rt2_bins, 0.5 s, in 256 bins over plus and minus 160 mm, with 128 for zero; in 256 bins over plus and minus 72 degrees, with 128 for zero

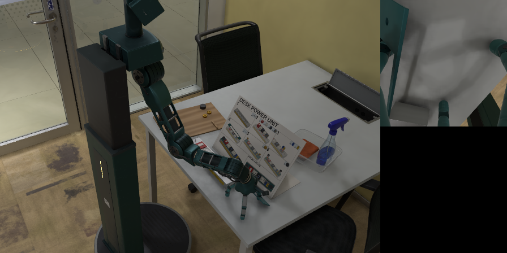R 247 -442 17, 0 0 -100, -96 28 0, 139, tips 0 -78 153, 67 39 152, -67 39 153. Base. Camera -669 -1160 1323, 51 60 -62, 78 -63 2

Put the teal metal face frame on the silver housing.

0 128 86 127 128 127 97 15 128 128 128 128 128 128 128 128 128 128 128 128
